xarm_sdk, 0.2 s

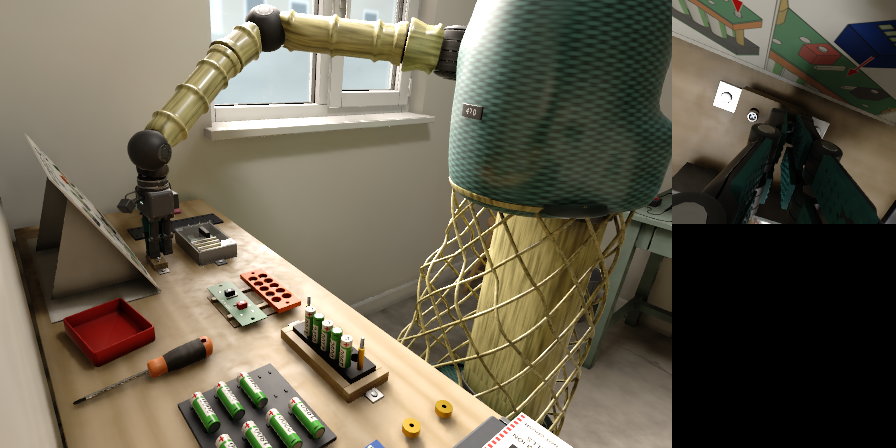R 847 -248 34, 1 -1 -100, 33 -94 1, 7. Base. Camera 872 729 484, -41 -83 -38, -91 42 6
arm.set_servo_cartesian([847.0, -247.9, 33.7, 179.5, -0.4, 19.2])
arm.set_gripper_position(57)
base.move(0.0, 0.0, 0.0)

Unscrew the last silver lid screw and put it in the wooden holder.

arm.set_servo_cartesian([846.1, -247.4, 33.2, 179.5, -0.4, 19.2])
arm.set_gripper_position(149)
